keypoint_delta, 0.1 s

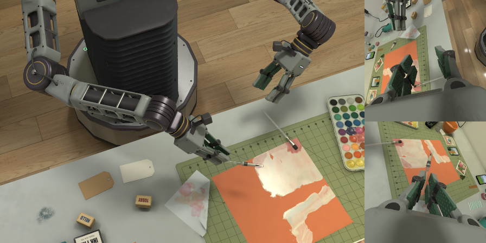R 103 1409 651, 72 66 -23, -17 -16 -97, 11. L 250 1380 851, -57 65 -50, -48 24 84, 56. Camera 1551, 0 88 48, 100 0 0

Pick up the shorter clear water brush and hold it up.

R493492506502499513512501533 L484474467520519513512517509
